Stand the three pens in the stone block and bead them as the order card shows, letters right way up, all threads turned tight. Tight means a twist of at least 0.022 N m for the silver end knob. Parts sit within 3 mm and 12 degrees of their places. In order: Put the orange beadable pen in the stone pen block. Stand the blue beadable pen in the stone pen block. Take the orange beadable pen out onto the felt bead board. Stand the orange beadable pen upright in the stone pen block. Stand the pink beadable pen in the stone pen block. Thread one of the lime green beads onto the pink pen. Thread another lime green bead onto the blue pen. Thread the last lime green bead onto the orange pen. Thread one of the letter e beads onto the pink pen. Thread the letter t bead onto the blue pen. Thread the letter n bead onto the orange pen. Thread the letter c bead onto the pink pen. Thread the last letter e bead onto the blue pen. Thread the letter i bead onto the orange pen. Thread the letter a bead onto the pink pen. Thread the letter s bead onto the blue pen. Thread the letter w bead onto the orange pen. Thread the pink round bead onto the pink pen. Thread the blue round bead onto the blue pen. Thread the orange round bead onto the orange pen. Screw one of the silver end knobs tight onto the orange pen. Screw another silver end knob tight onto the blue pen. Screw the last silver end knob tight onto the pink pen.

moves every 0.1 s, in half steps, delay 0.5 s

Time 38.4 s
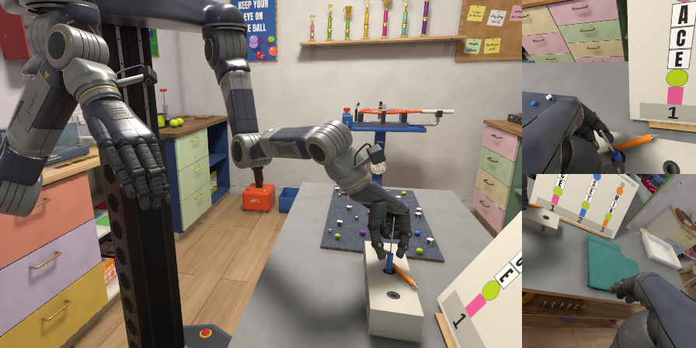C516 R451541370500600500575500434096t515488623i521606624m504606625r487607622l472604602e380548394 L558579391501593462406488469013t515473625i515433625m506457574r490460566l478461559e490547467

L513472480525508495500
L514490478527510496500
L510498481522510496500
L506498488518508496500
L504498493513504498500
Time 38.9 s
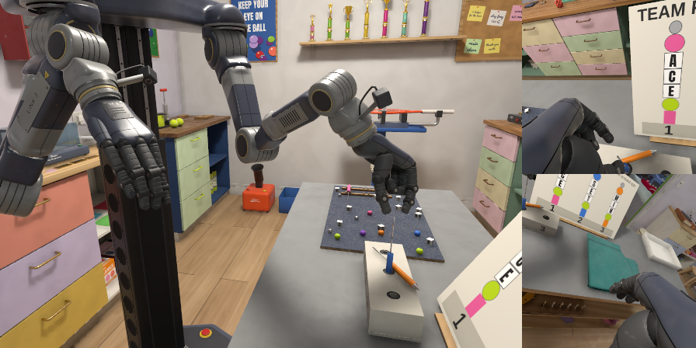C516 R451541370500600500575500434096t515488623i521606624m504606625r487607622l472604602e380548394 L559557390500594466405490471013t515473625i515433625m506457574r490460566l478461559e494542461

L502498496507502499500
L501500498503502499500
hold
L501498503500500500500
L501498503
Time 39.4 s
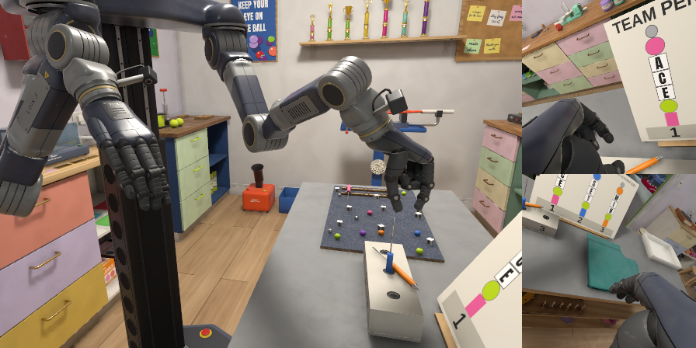C516 R451541370500600500575500434096t515488623i521606624m504606625r487607622l472604602e380548394 L562555386502599487403499477013t515473625i515433625m506457574r490460566l478461559e499533452

hold
hold
L500498504
L502498510 B501499498
L505498521500498500500 B503497495
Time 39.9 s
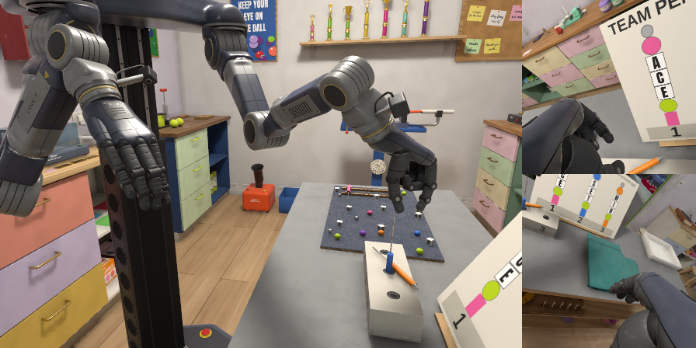C516 R451541370500600500575500434096t515488623i521606624m504606625r487607622l472604602e380548394 L562555385502599490402500478013t515473625i515433625m506457574r490460566l478461559e500531450

L507500533500496500500 B505496492
L512502542500496500500 B507494489
L514500550500494500500 B508492486
L515498558500492500500 B509491484
L514498564501492498500 B510491482
L517498567501494498500 B511490481
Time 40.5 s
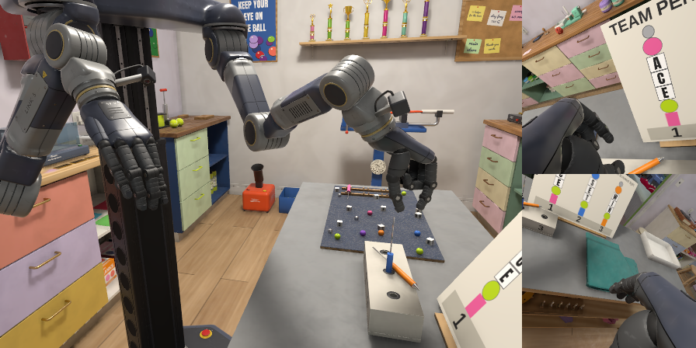C516 R450541369500600500575500434096t515488623i521606624m504606625r487607622l472604602e380548394 L562555385502599489402500478013t515473625i515433625m506457574r490460566l478461559e500532450

L518500568502494501500 B511490481
L518500566501492503500 B510490482
L516500560500492500500 B509491483
L513498557500494500500 B509492485
L511498549500494500500 B508493487
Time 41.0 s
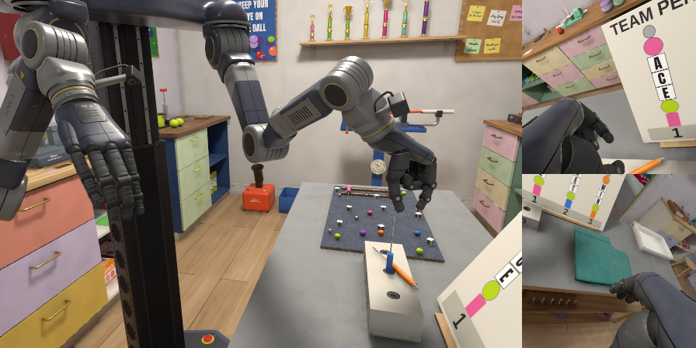C516 R444541361500600500571500429096t515488623i521606624m504606625r487607622l472604602e376548390 L562555385503599489402501478013t515473625i515433625m506457574r490460566l478461559e499538447

L512500538 B506494490
L508500527500498500500 B504496493
L503498515 B502498496
hold
hold
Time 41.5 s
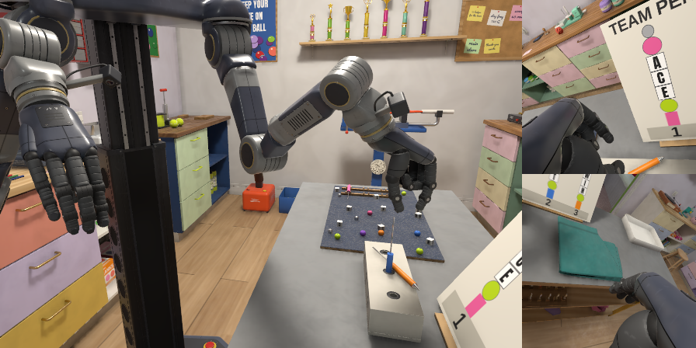C516 R437541352500600500566500425096t515488623i521606624m504606625r487607622l472604602e371548386 L562555385502599489402500478013t515473625i515433625m506457574r490460566l478461559e498544442

L500500504
hold
hold
hold
hold
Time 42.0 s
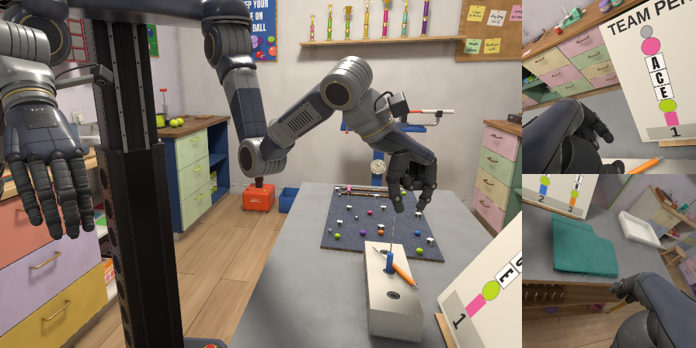C516 R435541350500600500564500424096t515488623i521606624m504606625r487607622l472604602e369548384 L562555385502599490402500478013t515473625i515433625m506457574r490460566l478461559e497545440

hold
Lt500501500i500498500
Lt500509502i500489502
Lt500522502i500475502
Lt500532499i500469499
Lt501529497i501475496
hold
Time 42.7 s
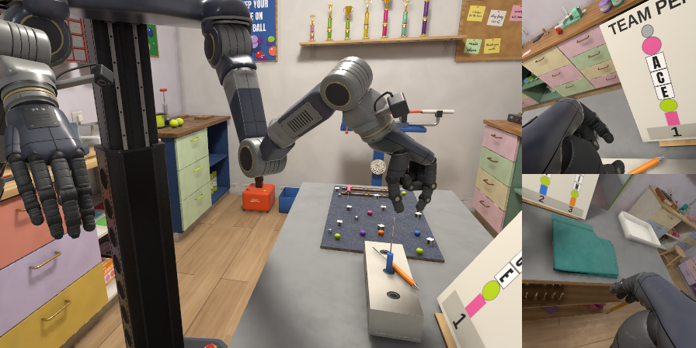C516 R435541350500600500564500424096t515488623i521606624m504606625r487607622l472604602e369548384 L562555385502599490402500478013t515473625i515433625m506457574r490460566l478461559e497545440

Lt500507498
hold
hold
L499504502504500500500t500488501i499508501
L500510500512500502500t500484501i499512502
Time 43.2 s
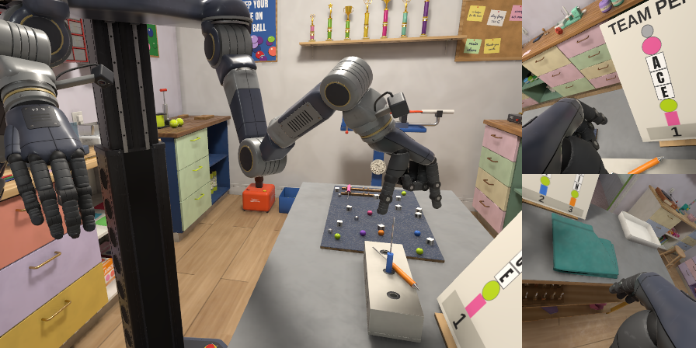C516 R435541350500600500565500424096t515488623i521606624m504606625r487607622l472604602e369548384 L562555385502599490402500478066t515509624i515398625m506457574r490460566l478461559e497545440

L502516496518500505500t500486498i500512500
L501522494524500506500t500490493
L501528494530502507500t501489485i500502496
L501532494533502506500t501491485i500508486
L501536494535500507500t501489490i501511483
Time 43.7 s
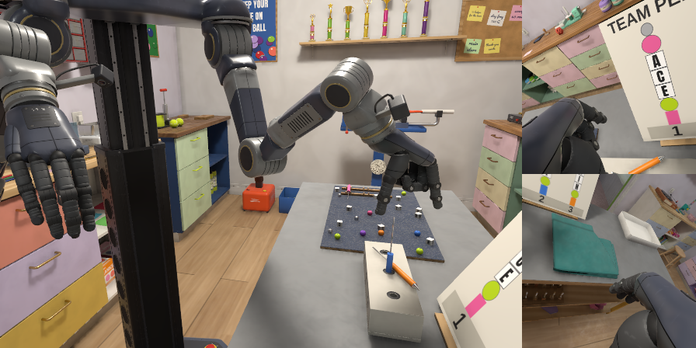C516 R435541350500600500565500424096t515488623i521606624m504606625r487607622l472604602e369548384 L562556385502600492402500478060t515505624i515402626m506457574r490460566l478461559e497545440

L501542494535500507500t501489496i501510487
L500558496529500506500t500493499i501509495
L501572498522500505500t500495500i501510499
L499568502t500500499i501506499
L499554502i500504500
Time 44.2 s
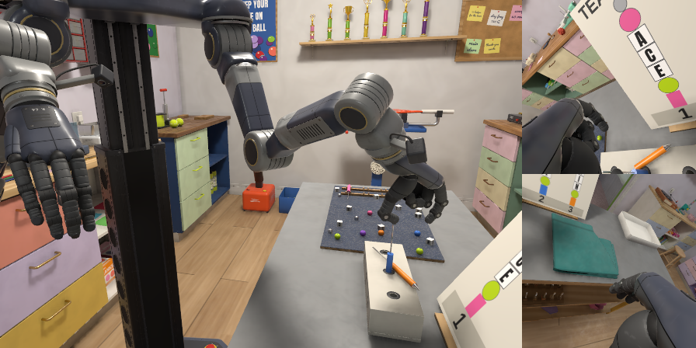C516 R435541350500600500564500424096t515488623i521606624m504606625r487607622l472604602e369548384 L562563384496598519402500479032t516485609i515418617m506457574r490460566l478461559e501540434

L498538504500500500500t500501500i500502500
L499522502t500498500
L499510502t500501500i500501499
L499506502t501498499i501504498m500500498r500500498l501500499
Lt500499500i500501500m500500501r501500500l501500500
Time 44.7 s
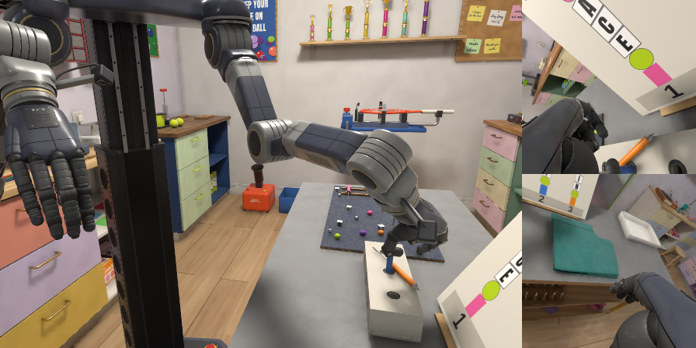C516 R435542350500600500564500424096t515488623i521606624m504606625r487607622l472604602e369548384 L562580383491592539402500479016t517476606i517432608m506457574r490460566l478461559e503534428

Lt500497500i500502500m500500499r500500499l500500499
Li499498501m500500501r500500501l500500501
hold
hold
L500504504
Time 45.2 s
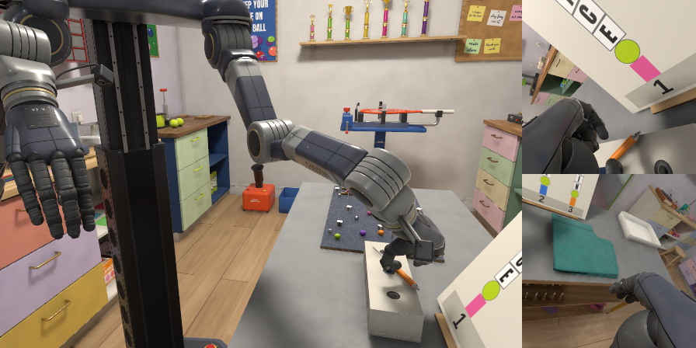C516 R435541350500600500564500424096t515488623i521606624m504606625r487607622l472604602e369548384 L562585383491592539402500479014t517475606i518435607m506457573r490460565l479461559e503534428

L502510505
L503518504500502500500
L501520503
L501518503
L501516503
L499512502
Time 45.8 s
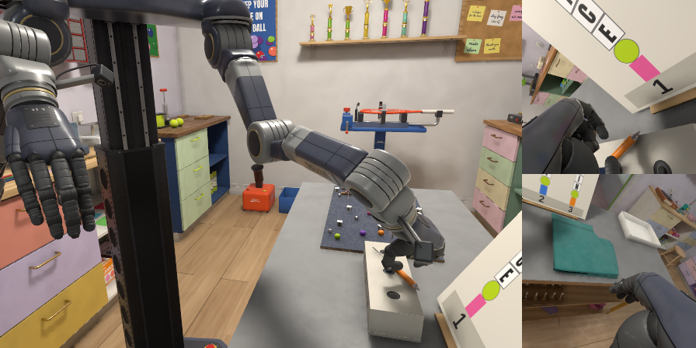C516 R435541350500600500564500424096t515488623i521606624m504606625r487607622l472604602e369548384 L562586384491592539402500479012t517472606i517433608m506457574r490460566l479461560e503534428

L498508504
hold
hold
Lt501496501i501504500
Li501505500
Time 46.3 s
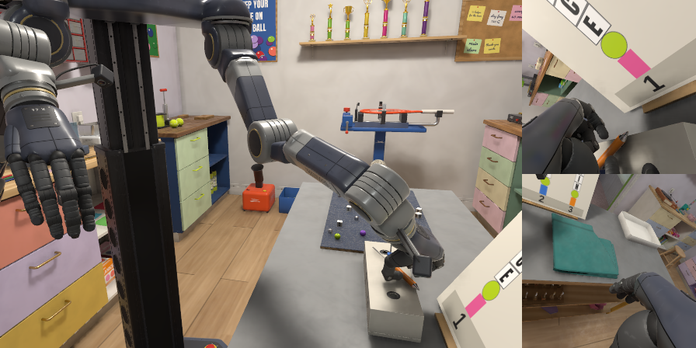C516 R435541350500600500564500424096t515488623i521606624m504606625r487607622l472604602e369548384 L563591384492592539402500480012t517472606i517433608m506457574r490460566l479461560e503533428

Li501505500
Lt500498500i500500499
Lt500498500
Lt500498500i500499500
Lt500497500
hold
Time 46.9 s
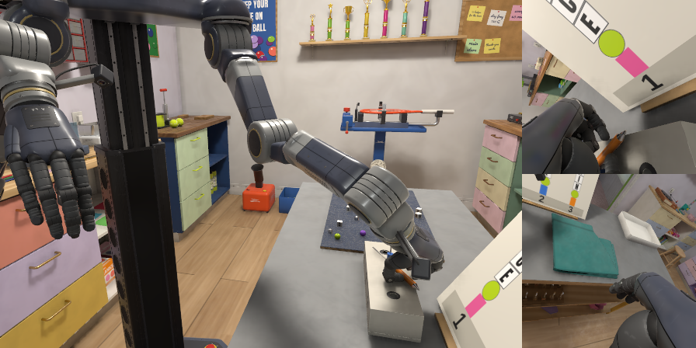C516 R435541350500600500565500424096t515488623i521606624m504606625r487607622l472604602e369548384 L563591384492592539402500480008t517469607i518436608m506457574r490460566l479461560e503533428

Lt500498500
Lt500498500
hold
hold
Lt501503500i500501500
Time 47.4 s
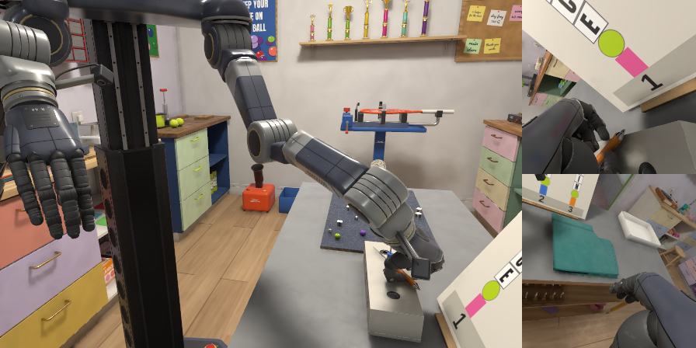C516 R435541350500600500564500424096t515488623i521606624m504606625r487607622l472604602e369548384 L563591384492592539402500480005t517466606i518436608m506457574r490460566l479461560e503533428

Lt501501499i500503499m500500498r500500498l500499498
Lm500500497r500500497l501500497
Li500503499m500500497r500500497l501500497
Lt500499500m500500497r500500497l501500498
Lm500500497r500500497l500500498
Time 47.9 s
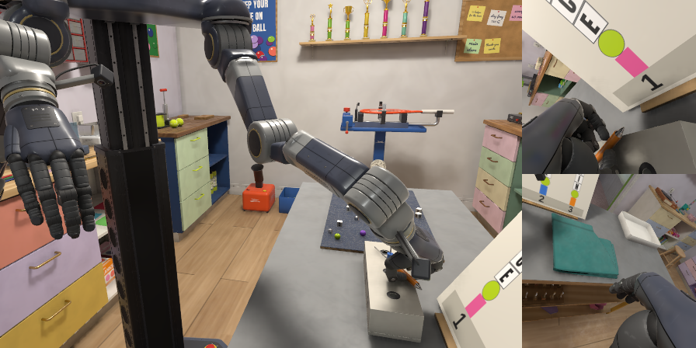C516 R435541350500600500564500424096t515488623i521606624m504606625r487607622l472604602e369548384 L563591384492592539402500480003t517464606i518436608m506457574r490460566l479461560e503533428

Lm500500497l500499498
Lr500499498
L499498502m500499498l500499499
L499494502i500503499
Lr500499499
Lt500499500
